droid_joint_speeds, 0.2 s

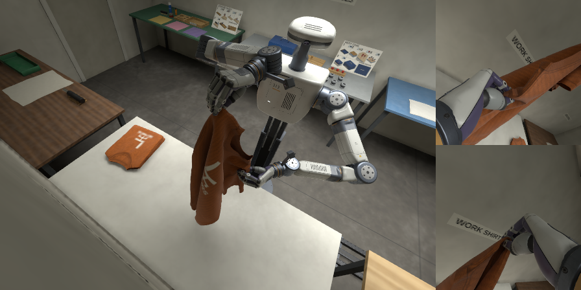R joints 123 18 -86 86 -139 94 -104, 654 -76 824, 64 -21 -74, 70 -24 67, 0, tips 17 41 124, 22 52 126, 4 47 125, -12 47 122, -28 49 110. L joints 51 46 -68 115 161 26 -8, 585 21 503, 27 -96 0, -96 -27 0, 0, tips 15 -40 125, 21 -52 126, 3 -46 125, -12 -46 121, -27 -49 109. Torso joints 924. Base. Camera 1016 132 1183, -56 -30 -77, -54 84 7

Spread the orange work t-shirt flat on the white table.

[-0.04, 0.25, 0.07, 0.24, 0.08, -0.19, -0.11, 1.00, 0.000, 0.000, 0.000, 0.000, 0.000, 0.000, 0.000, 0.000, 0.000, 0.000, 0.000, 0.000, 0.000, 0.000, 0.000, 0.50, 0.41, -0.28, -0.18, -0.16, -0.86, 0.65, 1.00, 0.000, 0.000, 0.000, 0.000, 0.000, 0.000, 0.000, 0.000, 0.000, 0.000, 0.000, 0.000, 0.000, 0.000, 0.000, -0.004, 0.000, 0.000, 0.00]
